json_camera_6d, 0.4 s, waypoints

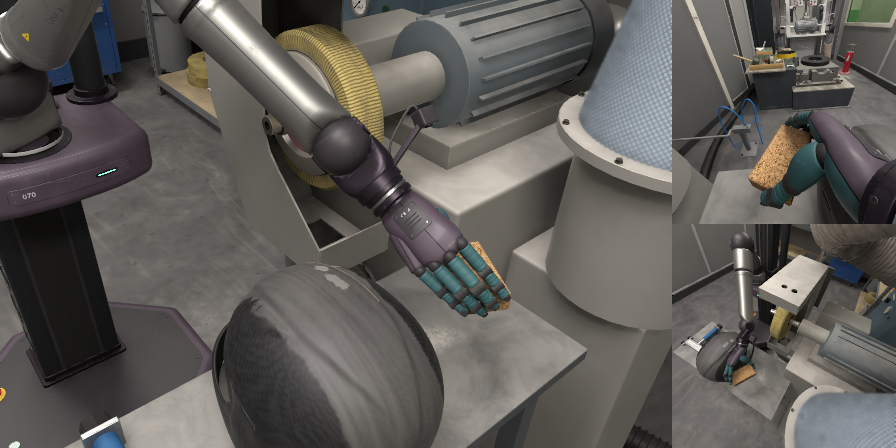R 180 59 786, 62 56 55, 30 48 -83, 96, tips 15 -13 121, 21 109 123, 4 107 124, -12 105 121, -28 103 103. Camera 1318, 2 -82 -57
{"arm": {"position": [0.180, 0.059, 0.786], "rotation": [0.723, -0.678, -0.131, 0.299, 0.478, -0.826], "gripper": 0.096, "thumb": [0.015, -0.013, 0.121], "index": [0.021, 0.109, 0.123], "middle": [0.004, 0.107, 0.124], "ring": [-0.012, 0.105, 0.121], "little": [-0.028, 0.103, 0.103]}}

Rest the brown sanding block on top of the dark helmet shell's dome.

{"arm": {"position": [0.098, 0.022, 0.732], "rotation": [0.742, -0.651, -0.163, 0.243, 0.487, -0.839], "gripper": 0.092, "thumb": [0.013, 0.000, 0.124], "index": [0.020, 0.095, 0.127], "middle": [0.004, 0.102, 0.125], "ring": [-0.012, 0.101, 0.122], "little": [-0.028, 0.101, 0.104]}}
